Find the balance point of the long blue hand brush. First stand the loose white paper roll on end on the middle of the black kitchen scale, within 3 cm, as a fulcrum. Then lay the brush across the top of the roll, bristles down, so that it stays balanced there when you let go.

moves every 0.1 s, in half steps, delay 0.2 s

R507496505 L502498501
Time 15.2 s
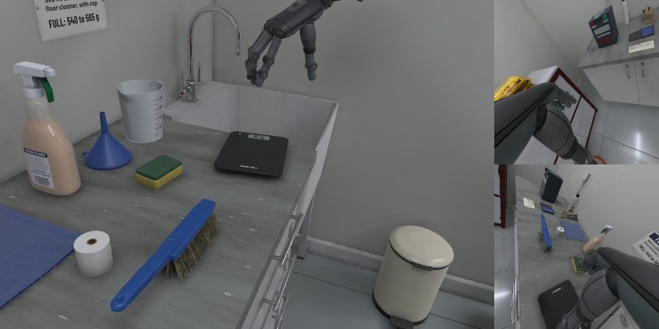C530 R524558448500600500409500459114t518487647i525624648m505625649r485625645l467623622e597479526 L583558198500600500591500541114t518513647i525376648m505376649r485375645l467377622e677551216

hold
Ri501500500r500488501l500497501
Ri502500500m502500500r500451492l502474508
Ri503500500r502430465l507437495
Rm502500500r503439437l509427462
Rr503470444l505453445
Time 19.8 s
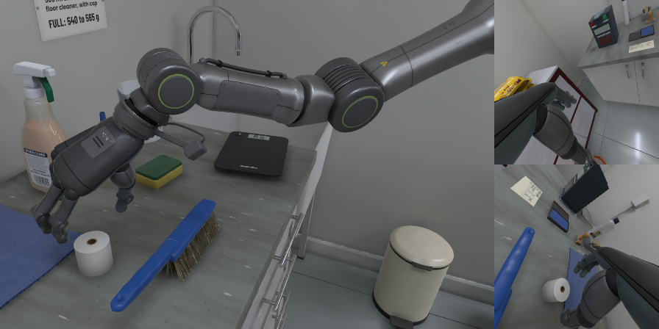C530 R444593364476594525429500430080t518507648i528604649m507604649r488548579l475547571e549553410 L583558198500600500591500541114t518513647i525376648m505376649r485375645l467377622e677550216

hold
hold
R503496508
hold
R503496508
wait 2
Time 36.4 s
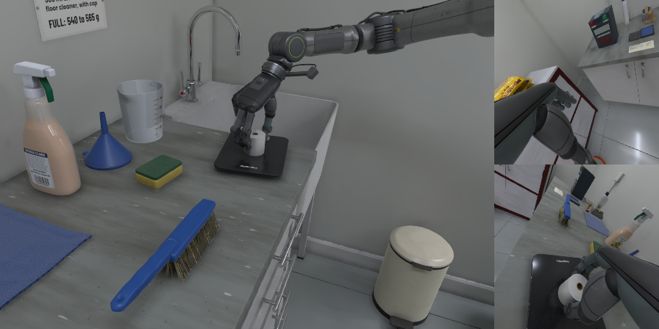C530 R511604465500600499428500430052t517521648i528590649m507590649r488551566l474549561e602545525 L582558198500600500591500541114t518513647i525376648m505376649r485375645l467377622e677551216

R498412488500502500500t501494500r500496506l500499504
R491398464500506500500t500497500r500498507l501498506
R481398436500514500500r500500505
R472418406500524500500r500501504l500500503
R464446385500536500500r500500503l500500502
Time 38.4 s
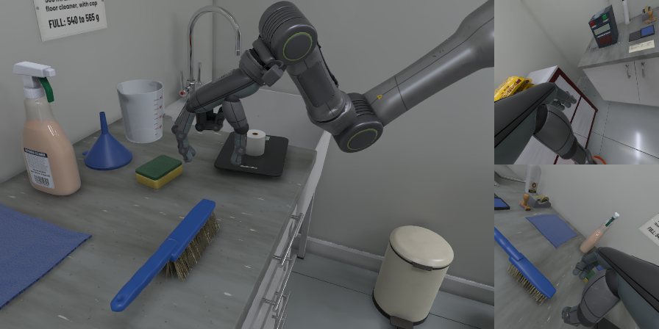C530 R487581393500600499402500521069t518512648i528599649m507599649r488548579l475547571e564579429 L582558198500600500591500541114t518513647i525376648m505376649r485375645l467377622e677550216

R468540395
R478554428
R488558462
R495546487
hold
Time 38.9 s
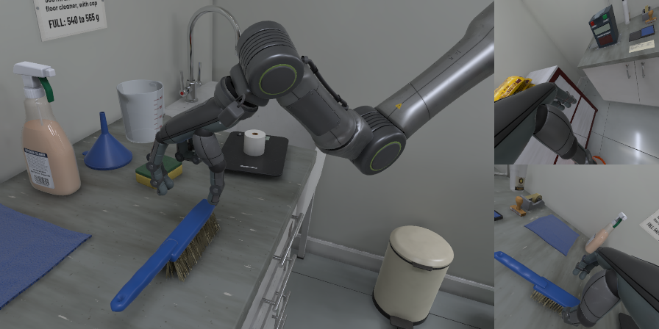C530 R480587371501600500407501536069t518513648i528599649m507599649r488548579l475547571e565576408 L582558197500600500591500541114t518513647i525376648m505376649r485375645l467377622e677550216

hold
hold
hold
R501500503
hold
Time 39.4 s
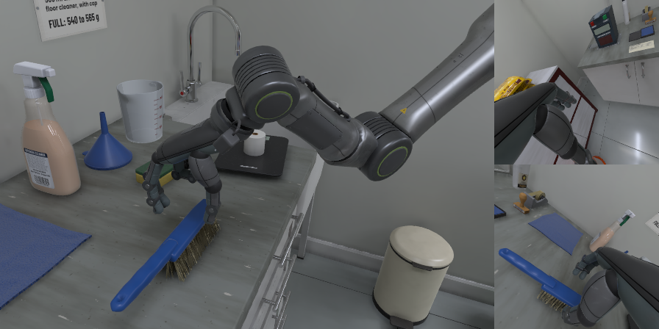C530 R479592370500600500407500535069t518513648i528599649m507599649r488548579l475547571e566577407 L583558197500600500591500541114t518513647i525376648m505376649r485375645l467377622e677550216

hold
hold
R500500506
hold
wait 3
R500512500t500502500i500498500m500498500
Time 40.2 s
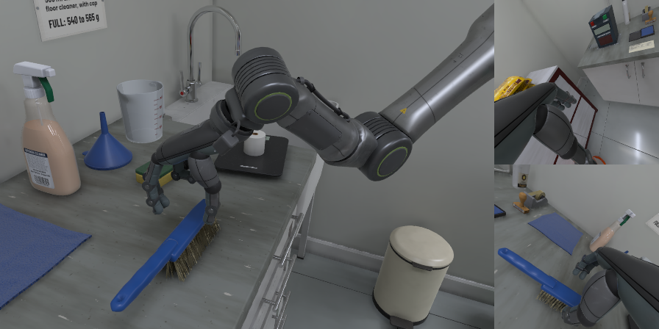C530 R479592371500600500407500535069t518513648i528599649m507599649r488548579l475547571e566577408 L582558197500600500591500541114t518513647i525376648m505376649r485375645l467377622e677550216

R499526497t500505500i500495500m500495500
R498542495
R498548495t500504500i500495500m500495500
R499548497t500504500i500495500m500495500
R502540501t500504500
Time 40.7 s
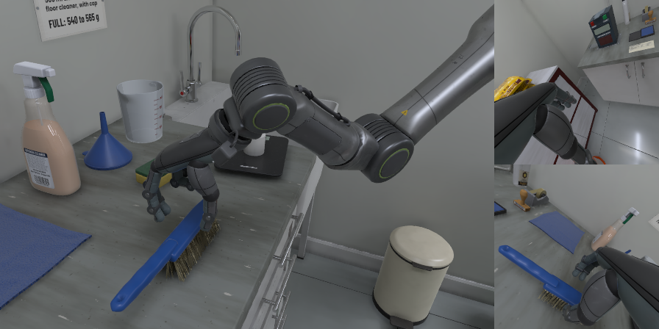C530 R478597369500600500406500535059t518517648i528594649m507594649r488548579l475547571e567578407 L582558197500600500591500541114t518513647i525376648m505376649r485375645l467377622e677550216

R503526503t500504500
R503512503t500504500i500497500m500498500
Rt500501500i500499500m500499500
hold
Ri500501500
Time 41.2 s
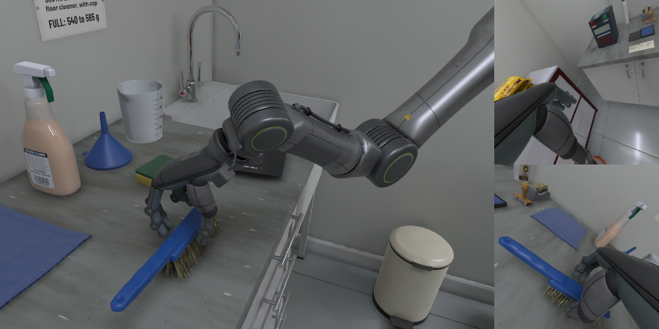C530 R479603369500600500406500535049t518522648i528589649m507589649r488548579l475547571e569580407 L583558197500600500591500541114t518513647i525376648m505376649r485375645l467377622e677550216

Rm500501500
Rt500502500i500498500m500499500
Rt500505500i500494500m500495500
Rt500509500i500491500m500491500
Rt500511500i500494500m500490500
Rt500505500i500494500m500495500
Rt500500499i500499500m500499500
Rt500507498i499495499m500497499r500500499l500500499
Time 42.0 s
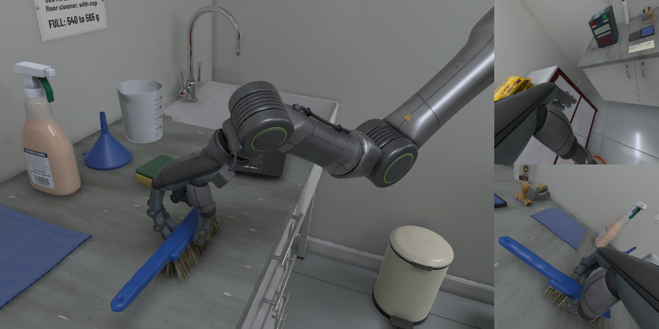C530 R479603369500600500406500535034t518530648i528582649m507581649r488548579l475547571e569580407 L582558197500600500591500541114t518513647i525376648m505376649r485375645l467377622e677550216

Rt501515496i499493498m500494497r500500496l500500497
Rt502521494i499490497m500491496
Rt502519495r500500496l501501497
Rt502519495i499490497m500491497r500500497l501501497
Rr500500497l501501497
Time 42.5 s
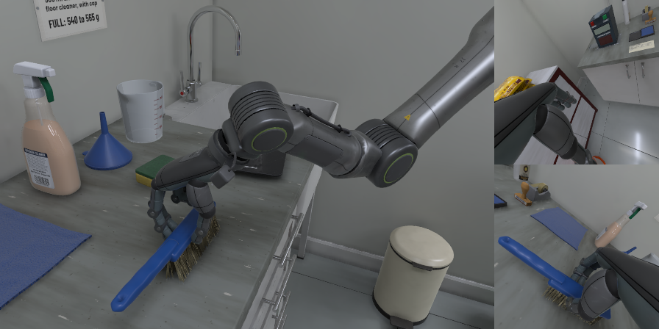C530 R478603369500600500407500535031t518531647i528580649m508580648r489548575l475547568e569580407 L582558197500600500591500541114t518513647i525376648m505376649r485375645l467377622e677550216

Rr500500497l500500497
Rm499491497r499501497l500500497
Rr499501497
Rr500501497l500501497
hold
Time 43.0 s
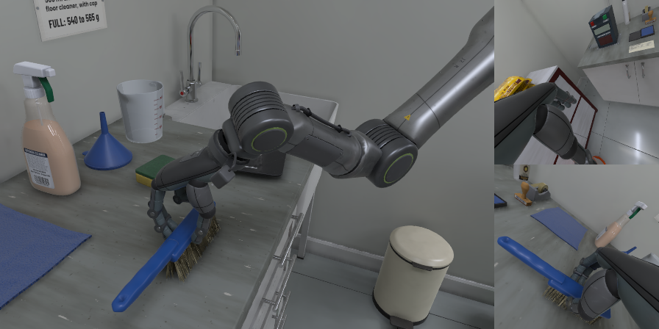C530 R479603369500600500406500535031t518531648i529580649m508580648r488549571l475548564e569580407 L582558197500600500591500541114t518513647i525376648m505376649r485375645l467377622e677550216

R502496501r500501498
Rr499501498l500501499
hold
hold
R501474503r500502499
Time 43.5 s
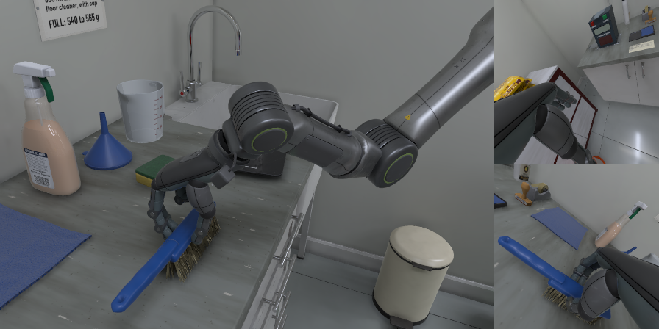C530 R479603369500600500406500535031t518531648i528580649m507580648r488550567l474550561e569580407 L582558197500600500591500541114t518513647i525376648m505376649r485375645l467377622e677550216

R501450503
R501416503
R504394506
R508380523
R515376543500496500500
R527396576501488498500
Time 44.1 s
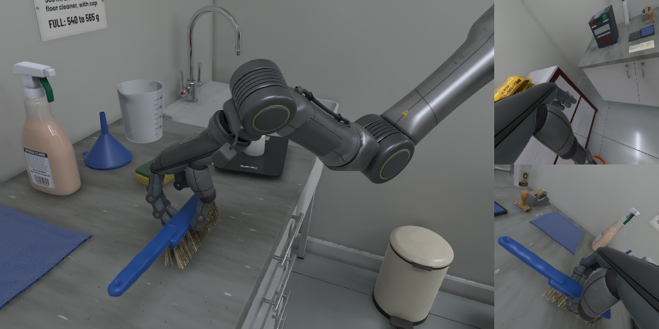C530 R479591369500600500406500535031t518531648i528580649m507580648r488552566l474550561e565575407 L582558197500600500591500541114t518513647i525376648m505376649r485375645l467377622e677550216

R535422603501478498500
R543454626501466498500
R546476639501460498500
R549490642501454498500
R550496640501452498500
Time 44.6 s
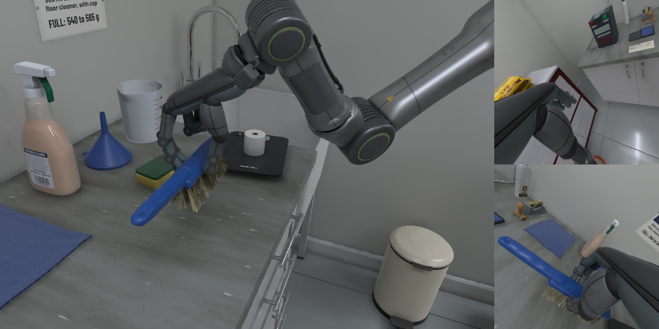C530 R484574385500600500403500524031t518531648i528580649m507580648r488552566l474550561e560575426 L582558197500600500591500541114t518513647i525376648m505376649r485375645l467377622e677550216

R547498637501450498500
R548498635499448497500
R547498632499448497500
R548498633499448497500
R549498631499450497500
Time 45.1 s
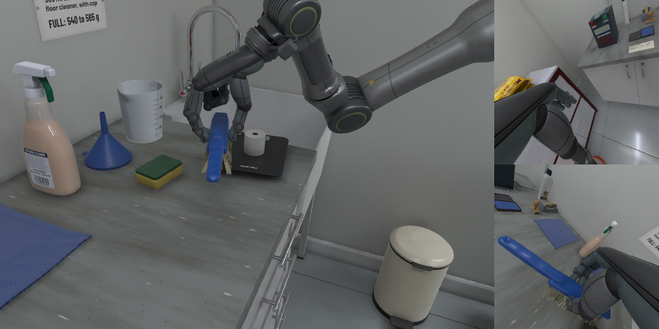C530 R492574411500600501400500492031t518531648i528580649m507580648r488552566l474550561e565571468 L582558198500600500591500541114t518513647i525376648m505376649r485375645l467377622e677550216

R548498633499452497500
R548496633499454497500
R548496633499456497500
R549496636499462497500
R549498636498468499500
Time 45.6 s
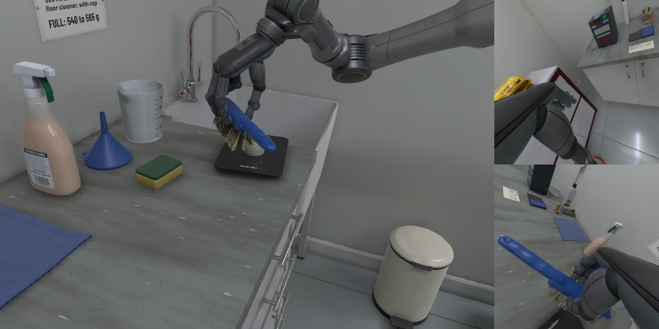C530 R501574436500600502409501460031t518531648i528580649m507580648r488552566l474550561e580550508 L582558198500600500591500541114t518513647i525376648m505376649r485375645l467377622e677550216

R546506628498478499500
R541518615
R530532584
R519542553
R511536526
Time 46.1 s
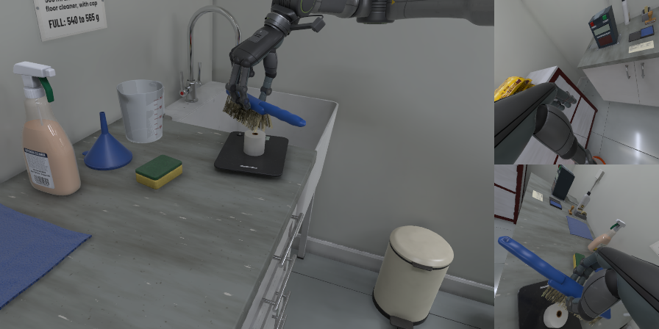C530 R509576461501600501417502444031t518531648i528580649m507580648r488552566l474550561e597519530 L582557198500600500591500541114t518513647i525376648m505376649r485375645l467377622e677550216

hold
hold
L504498500
hold
hold
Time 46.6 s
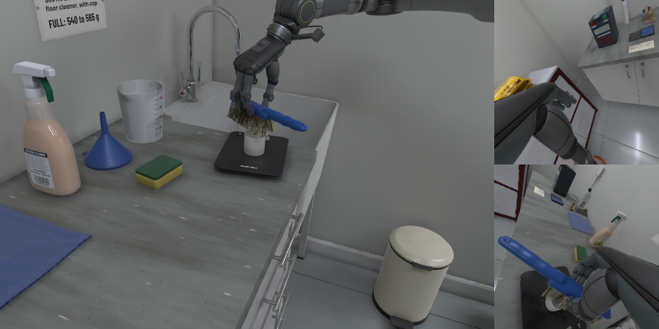C530 R510582465501600501417502444031t518531648i528580649m507580648r488552566l474550561e600520531 L582558198500600500591500541114t518513647i525376648m505376649r485375645l467377622e677551217

hold
R502496501
R502498501
R502500501
R504504500
R504508500
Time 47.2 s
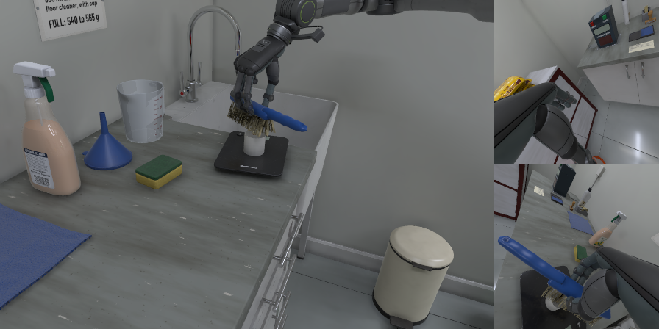C530 R511582466501600501417502444031t518531648i528580649m507580648r488552566l474550561e600520531 L582558198500600500591500541114t518513647i525376648m505376649r485375645l467377622e677550216

R504510500
R503510499
R503508499
R502508501
R502506501
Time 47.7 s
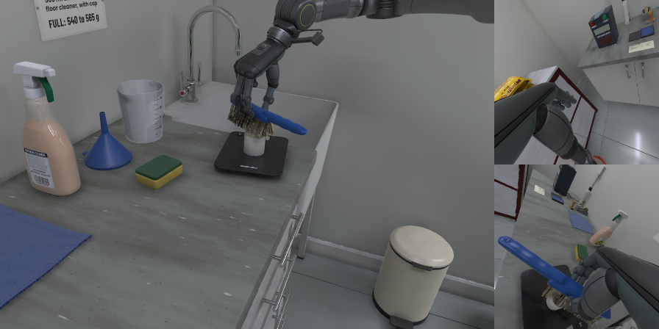C530 R511584466501600501417502444031t518531648i528580649m507580648r488552566l474550561e600523530 L582558198500600500591500541114t518513647i525376648m505376649r485375645l467377622e677550216

hold
R504500500
hold
hold
R504502500t501512498i499494499m500495499
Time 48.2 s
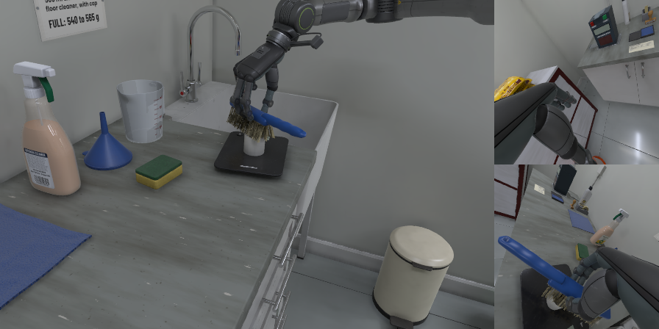C530 R511586466501600501417502444031t518531648i528580649m507580648r488552566l474550561e600525530 L582558198500600500591500541114t518513647i525376648m505376649r485375645l467377622e677550216

Rt500502500i500499500m500499500
Rt500499500i500501500m500501500
hold
Rt500499500i500501500m500501500
R502496501i500501500m500501500
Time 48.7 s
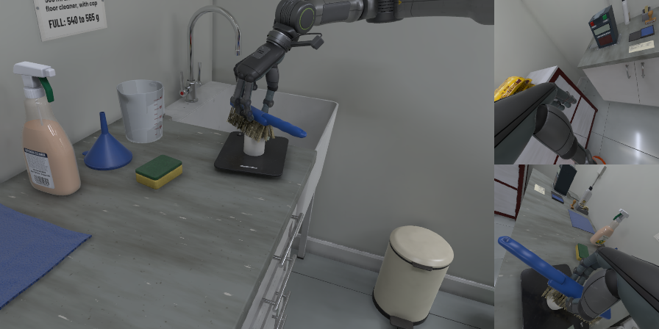C530 R511586466501600501417502444034t518529648i528581649m507581649r488552566l474550561e600525530 L582558198500600500591500541114t518513647i525376648m505376649r485375645l467377622e677551216

R502482501t501496500i500504500m500504500
R502462501t500492500i500508500m500508500r500499502l500499502
R503438499t500490500i500511500m500511500r500497507l501498506
R502420496t500489500i500512500m500512500r500498505l500498505
R500400485t500489500i500512500m500512500r500498508l501497505
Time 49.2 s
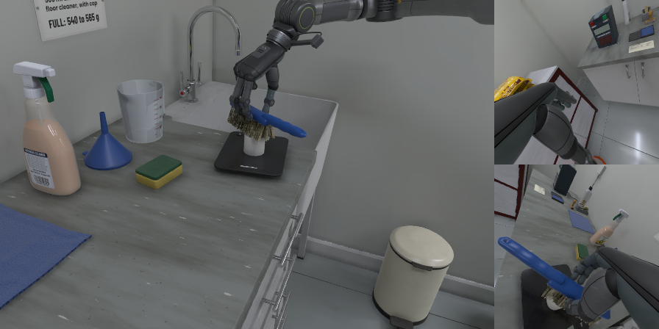C530 R511584466501600501417502444045t518524648i528587649m507587649r488551567l474549561e600520531 L582558198500600500591500541114t518513647i525376648m505376649r485375645l467377622e677551216

R497388471t500488500i500511500m500511500l501498504
R492386451i500508500m500508500r500499506
R490394437r500500503l501500502
R487412434l500501502
R489430439
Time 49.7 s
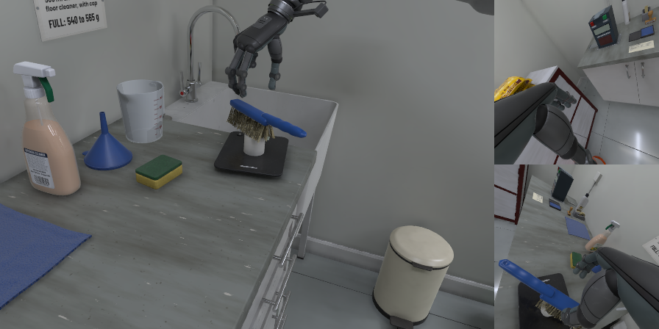C530 R509564461501600501417502444078t518508648i529603649m507603649r488548577l475545569e595506529 L583558198500600500591500541114t518513647i525376648m505376649r485375645l467377622e677551216

R493454456
hold
hold
hold
hold
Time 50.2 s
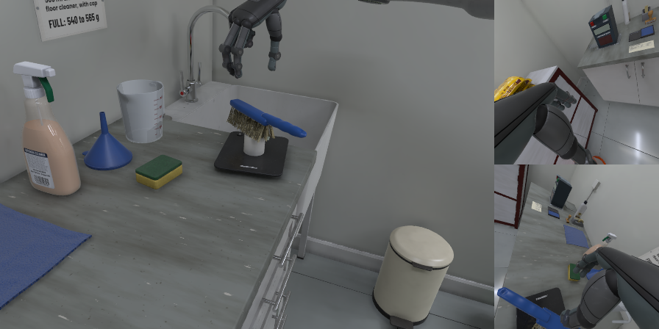C530 R507554451501600501417502444080t518507648i529604649m507604649r488548578l474546571e588513525 L582558198500600500591500541114t518513647i525376648m505376649r485375645l467377622e677550216

hold
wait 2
R504498500
R504500500
hold
hold
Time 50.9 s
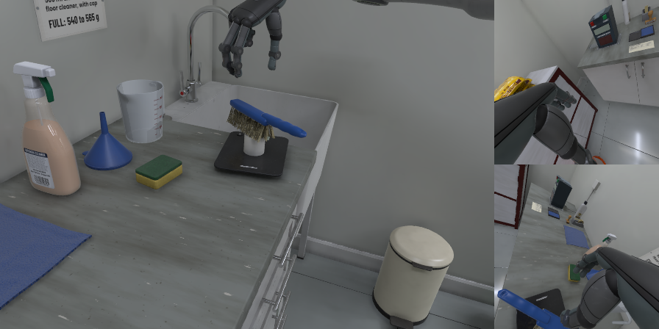C530 R507554451501600501417502444080t518507648i529604649m507604649r488548578l474546571e588513525 L582558198500600500591500541114t518513647i525376648m505376649r485375645l467377622e677550216

hold
hold
hold
hold
hold
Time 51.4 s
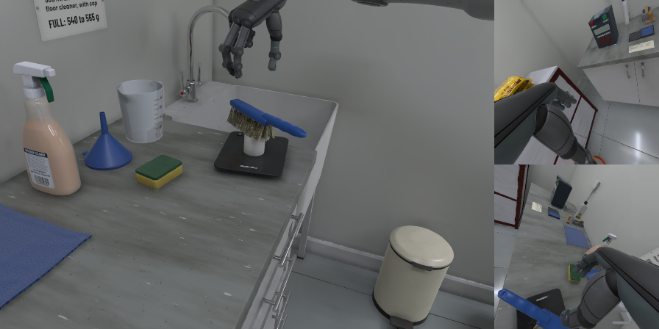C530 R507554451501600501417502444080t518507648i529604649m507604649r488548578l474546571e588513525 L582558198500600500591500541114t518513647i525376648m505376649r485375645l467377622e677550216

hold
hold
hold
hold
hold
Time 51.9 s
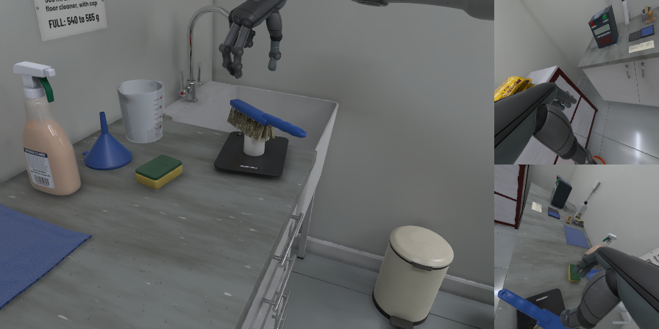C530 R507554451501600501417502444080t518507648i529604649m507604649r488548578l474546571e588513525 L582558198500600500591500541114t518513647i525376648m505376649r485375645l467377622e677550216

done
